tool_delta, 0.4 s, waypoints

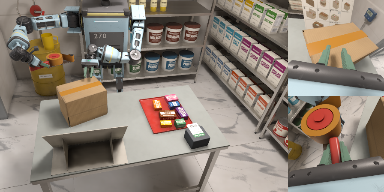R -623 850 1384, 54 66 53, 71 -1 -71, 22. L -324 870 1307, -1 47 -88, -100 2 2, 31. Base. Camera 1124, 4 61 79, 100 -6 0

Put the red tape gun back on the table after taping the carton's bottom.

R501500499500502500478 L500500500 B511491586
